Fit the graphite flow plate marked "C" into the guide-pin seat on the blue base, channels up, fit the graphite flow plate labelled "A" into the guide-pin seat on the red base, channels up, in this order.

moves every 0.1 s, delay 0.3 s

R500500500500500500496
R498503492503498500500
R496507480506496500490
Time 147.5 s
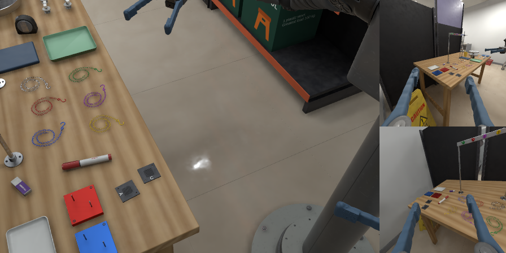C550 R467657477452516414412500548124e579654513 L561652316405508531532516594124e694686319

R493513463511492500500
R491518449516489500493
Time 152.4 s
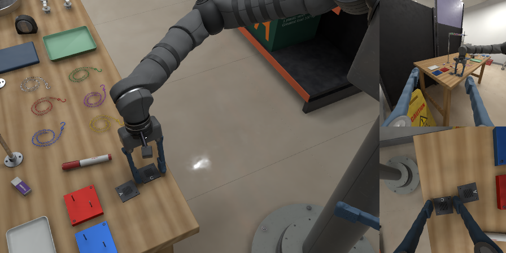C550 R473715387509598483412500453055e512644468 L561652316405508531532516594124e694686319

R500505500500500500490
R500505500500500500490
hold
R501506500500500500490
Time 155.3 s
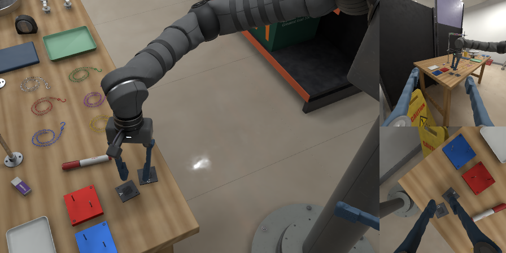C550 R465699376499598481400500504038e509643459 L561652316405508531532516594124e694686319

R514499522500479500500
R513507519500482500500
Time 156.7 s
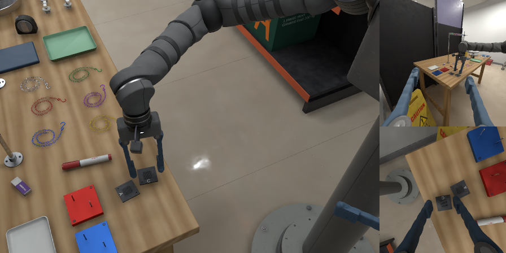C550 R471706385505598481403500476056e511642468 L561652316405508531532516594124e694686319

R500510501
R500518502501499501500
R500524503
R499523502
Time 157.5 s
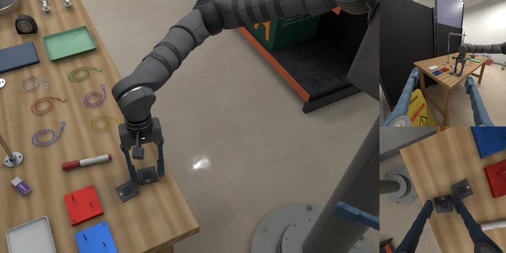C550 R471713385505598482403500475056e512644468 L561652316405508531532516594124e694686319

hold
R500504500500500500490
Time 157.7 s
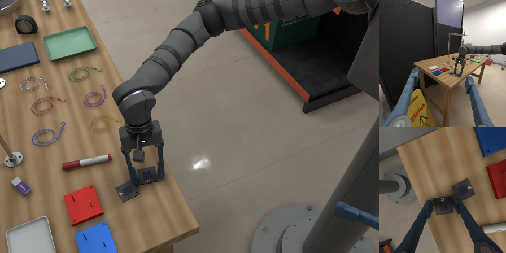C550 R471715385505598482403500475056e513645467 L561652316405508531532516594124e694686319

R500504500500500500490
R500504500500500500490
hold
R500504500500500500490
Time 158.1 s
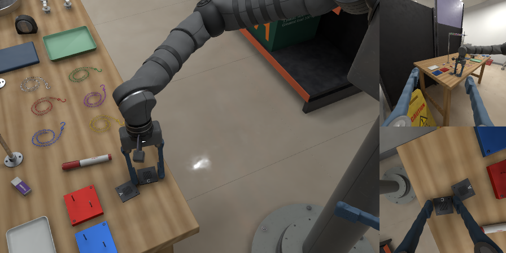C550 R471715385505598482403500475056e513645467 L561652316405508531532516594124e694686319

R500504500500500500490
hold
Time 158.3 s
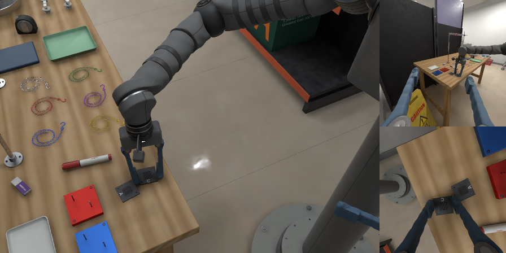C550 R471715385505598482403500475047e513645467 L561652316405508531532516594124e694686319

hold
hold
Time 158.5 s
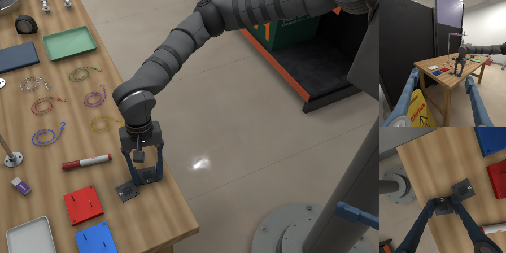C550 R471715385505598482403500475046e513645467 L561652316405508531532516594124e694686319

hold
R501498501e502503501
R501493501
R501491500
R500491500
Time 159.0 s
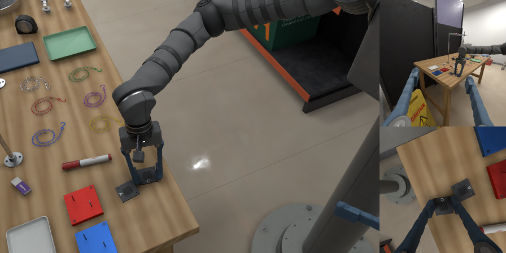C550 R471715385505598482403500475046e513645467 L561652316405508531532516594124e694686319

hold
hold
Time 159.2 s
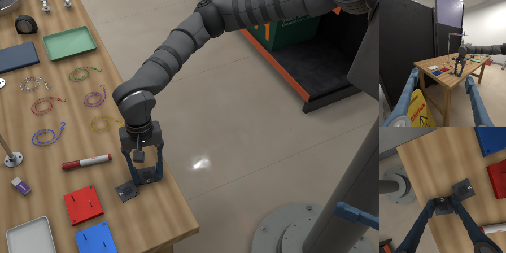C550 R471715385505598482403500475046e513646467 L561652316405508531532516594124e694686319

hold
hold
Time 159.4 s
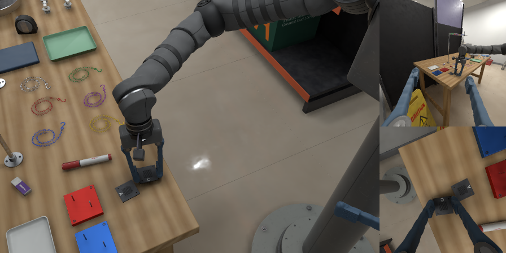C550 R471713385504598482403500475046e513645467 L561652316405508531532516594124e694686319

R500486500500504500500
R499474499500509500500
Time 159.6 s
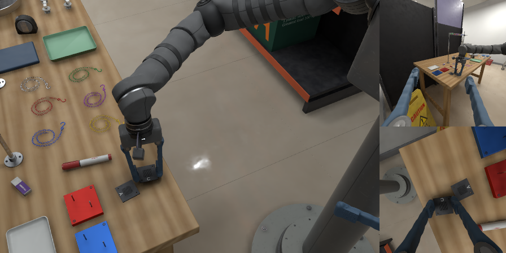C550 R471713385505598482403500475046e513645468 L561652316405508531532516594124e694686319

R497463496500515500500
R495463491500518500500
R490471484500521500500
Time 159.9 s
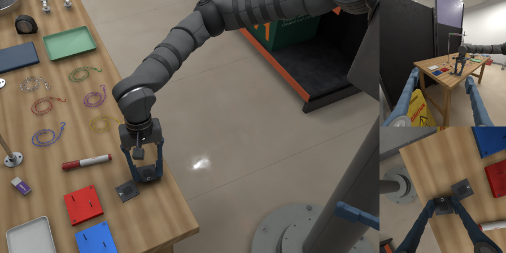C550 R471712385505598482403500475046e513645468 L561652316405508531532516594124e694686319

R486480477500523500500
R482490470500525499500
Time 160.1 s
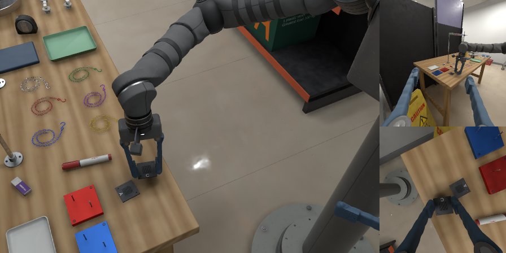C550 R471707385503598482402500482046e512643469 L561652316405508531532516594124e694686319

R480495466500526500500e490501465
R478498464500527500500e488495464
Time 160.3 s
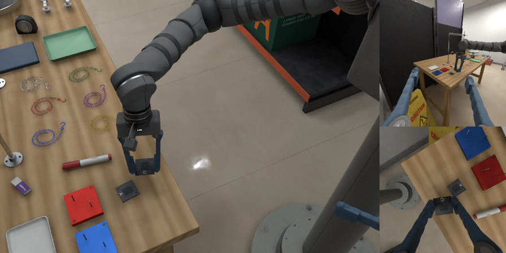C550 R470701383501598482400500493046e511641468 L561652316405508531532516594124e694686319

R478499463500526501500e487490464
R478499463500526501500e487486464
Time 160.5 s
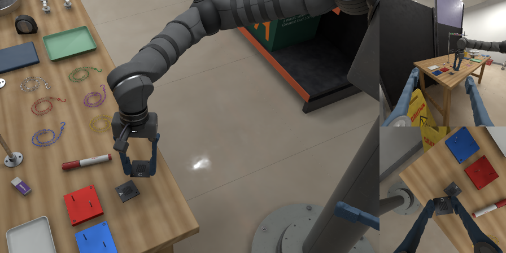C550 R467699379499598482400500506046e510642463 L561652316405508531532516594124e694686319

R478499463500526501500e488486462
R478499463500527501504e490487460
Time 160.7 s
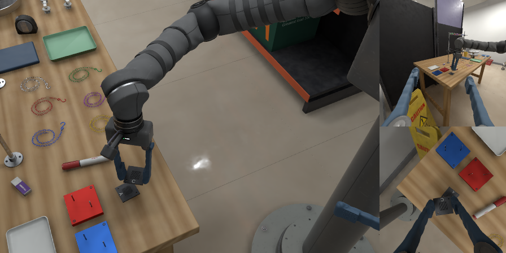C550 R464699374497598482402501520046e508642457 L561652316405508531532516594124e694686319

R477499464500527501500e491486458
R477499464500526501500e493484456
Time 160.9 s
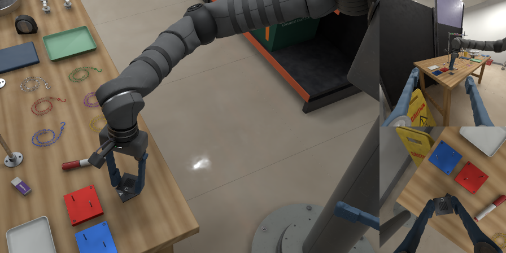C550 R461699368495598483406501534046e506640451 L561652316405508531532516594124e694686319

R477499464500526501500e495484454
R478499463500526501500e497483451
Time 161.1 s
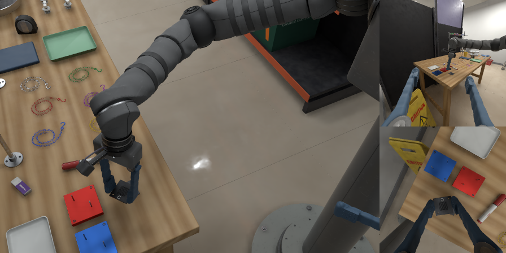C550 R457698362492598484412501547046e504638445 L561652316405508531532516594124e694686319

R478499463500526501500e500484448
R478499464500526501500e503483445
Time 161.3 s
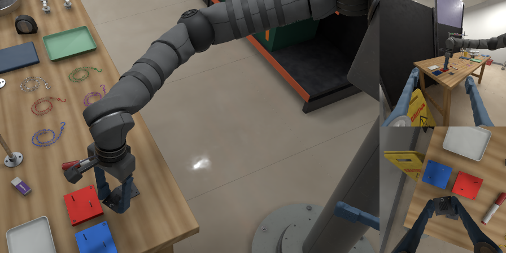C550 R454698356490598486420500559046e503635438 L561652316405508531532516594124e694686319

R479500466500525501500e507485443
R484505473500520501500e509491452
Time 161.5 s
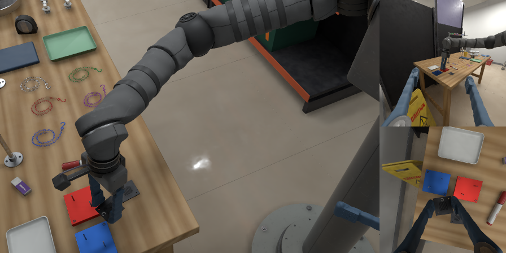C550 R450698351488598487429500570046e502633430 L561652316405508531532516594124e694686319

R489510481500514501500
R494512490
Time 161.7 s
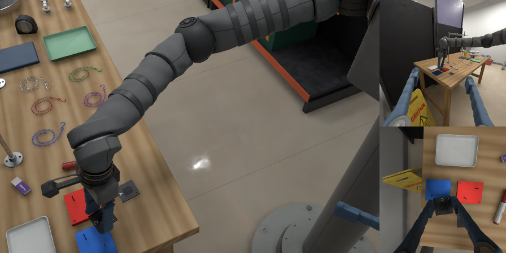C550 R447698345486598489439500580046e502630421 L561652316405508531532516594124e694686319

hold
R499505498
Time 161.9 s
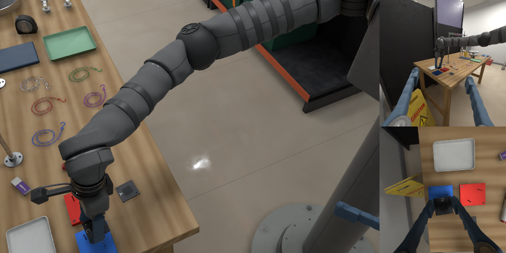C550 R444699340485598491450500587046e504628412 L561652316405508531532516594124e694686319

hold
R500501500
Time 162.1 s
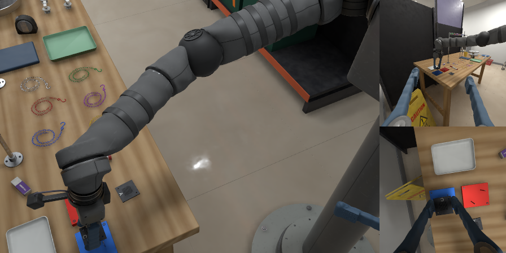C550 R443701338484598492455500589046e505628408 L561652316405508531532516594124e694686319

R500501500
hold
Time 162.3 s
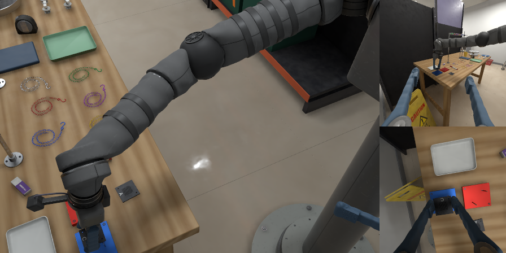C550 R442702337484598492456500590046e505628407 L561652316405508531532516594124e694686319

hold
hold
